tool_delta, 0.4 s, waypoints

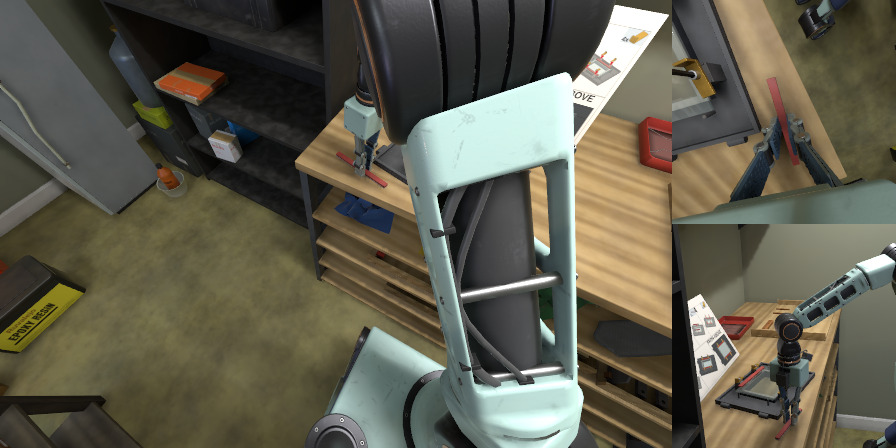R 68 490 472, 0 100 0, -69 0 -72, 12. Base. Head 30 58. Camera 1392, 0 85 53, 100 0 0

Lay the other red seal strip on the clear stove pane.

R511493370500500500488 B500500500
